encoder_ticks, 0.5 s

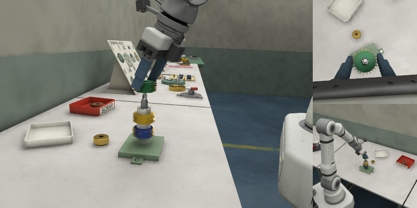R joints -25 8 135 -39 17 -118, 469 147 166, 43 0 -90, -1 -100 0, 52. Torso joints 478. Camera 196 607 254, 45 -86 -25, -88 -47 4
1760,2137,3586,1602,2245,703,52,478

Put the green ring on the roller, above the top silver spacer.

1758,2171,3598,1483,2214,832,49,478
